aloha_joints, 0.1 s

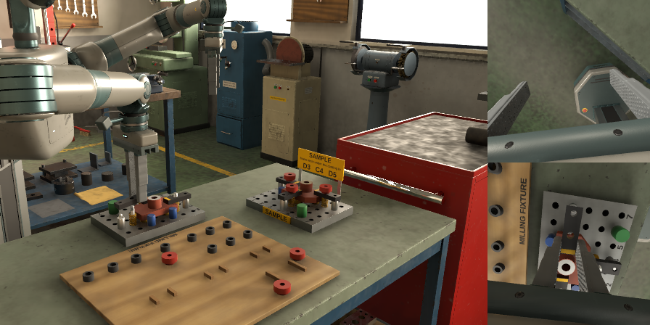R joints 112 59 -110 139 -84 81 34, 408 -276 95, 0 0 -100, -70 72 0, 23. L joints 119 46 -97 104 -68 98 -121, 556 260 273, 0 0 -100, 0 -100 0, 128. Torso joints 669. Base. Camera 684 -1390 540, -2 95 -31, 100 2 1
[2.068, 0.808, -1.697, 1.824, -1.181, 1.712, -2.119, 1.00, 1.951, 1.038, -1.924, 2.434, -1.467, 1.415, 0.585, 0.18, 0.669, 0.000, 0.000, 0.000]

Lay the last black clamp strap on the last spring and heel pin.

[2.068, 0.808, -1.697, 1.823, -1.181, 1.712, -2.120, 1.00, 1.947, 1.013, -1.930, 2.414, -1.449, 1.434, 0.584, 0.11, 0.669, 0.000, 0.000, 0.000]
